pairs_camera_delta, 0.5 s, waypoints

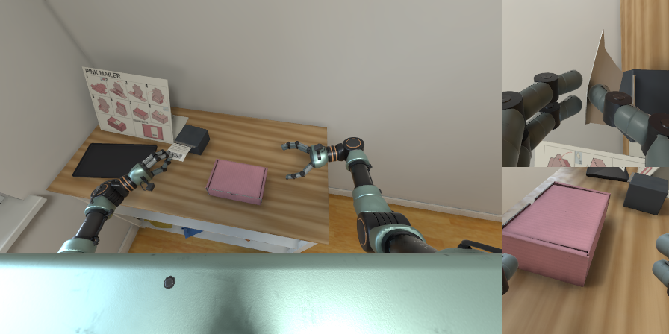R 144 -22 743, -95 16 27, -6 -93 36, 110, tips 0 -64 145, 12 63 146, -12 63 147. L -320 -39 734, 70 -59 40, -3 53 84, 4, tips 0 11 145, 12 -11 147, -12 -10 147. Base. Head 0 60. Camera 770, 0 -51 -86

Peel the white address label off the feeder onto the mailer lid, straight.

R: position x=-4 y=-2 z=+2 rotation rx=-0.1 ry=+0.2 rz=-0.1 grip=+1 thumb thumb_x=+0 thumb_y=+0 thumb_z=+0 index index_x=+0 index_y=+0 index_z=+0 middle middle_x=+0 middle_y=-1 middle_z=+0 | L: position x=-4 y=-1 z=+4 rotation rx=-0.1 ry=+0.2 rz=-0.2 grip=+1 thumb thumb_x=+0 thumb_y=+0 thumb_z=+0 index index_x=+0 index_y=+0 index_z=+0 middle middle_x=+0 middle_y=+0 middle_z=+0 | base forward=-5 left=-37 turn_left=+3.3
